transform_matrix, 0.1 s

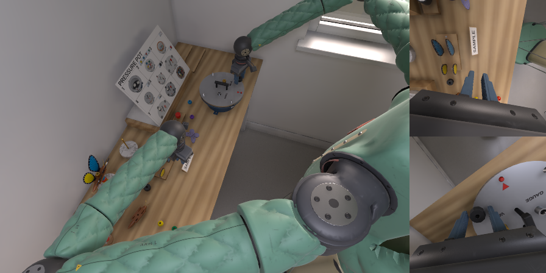R 757 -192 115, 0 0 -100, -21 98 0, 44. L 538 328 180, 0 0 -100, -95 -31 0, 18. Base. Camera 126 475 1073, 42 -28 -86, -61 -79 -4
right matrix: -0.977 -0.212 -0.002 0.757 -0.212 0.977 0.003 -0.192 0.001 0.003 -1.000 0.115; gripper: 0.044
left matrix: 0.308 -0.951 0.002 0.538 -0.951 -0.308 -0.003 0.328 0.004 0.000 -1.000 0.180; gripper: 0.018
base: 0.000 0.000 0.000

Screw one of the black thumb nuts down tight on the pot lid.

right matrix: -0.775 -0.632 0.004 0.757 -0.632 0.775 0.004 -0.192 -0.006 0.000 -1.000 0.115
left matrix: 0.309 -0.951 0.002 0.538 -0.951 -0.309 -0.002 0.328 0.002 -0.001 -1.000 0.180
